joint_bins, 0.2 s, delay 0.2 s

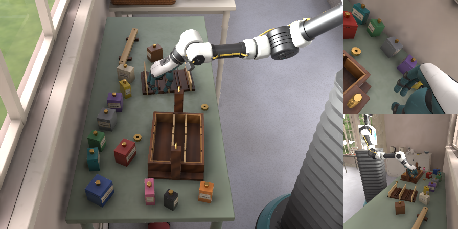R joints 22 35 67 27 -54 7, 533 -537 103, 4 -1 -100, 95 -31 4, 18, tips 15 30 124, 24 63 125, 6 63 125, -10 40 66, -21 40 59. Torso joints 427. Base. Camera 954 463 1030, -30 -65 -70, -91 42 0

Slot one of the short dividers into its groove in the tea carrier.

128 128 127 129 128 128 48 128 128 128 128 128 128 128 128 128 128 128 128 128 128 128 128 128 107 128
